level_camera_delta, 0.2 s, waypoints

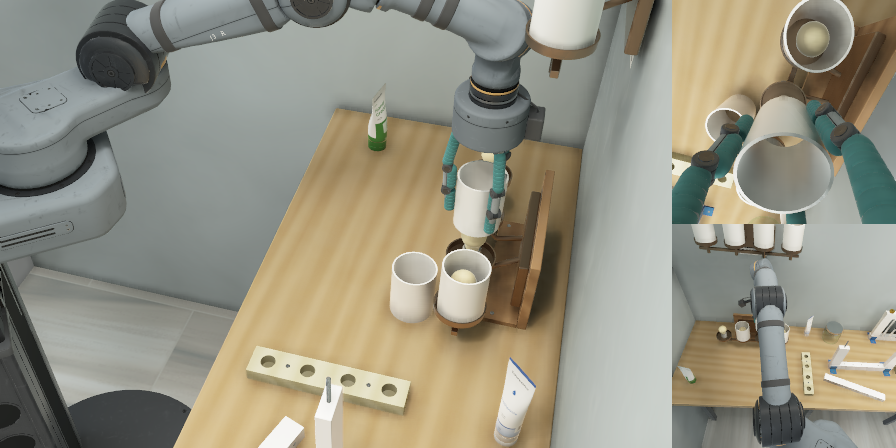R 208 828 887, 2 100 -1, 69 -1 72, 68. Camera 1010, 0 70 72, 100 0 0

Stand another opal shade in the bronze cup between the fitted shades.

R500499500500500499496
